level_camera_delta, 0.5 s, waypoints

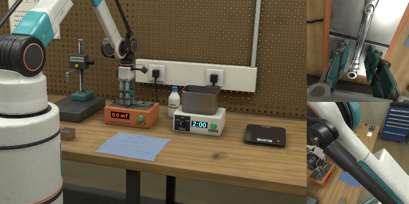R -116 506 1829, 0 100 0, -29 0 -96, 39. Camera 617, 1 27 96, 100 -2 0

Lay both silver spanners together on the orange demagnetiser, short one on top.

R501427499500500500521
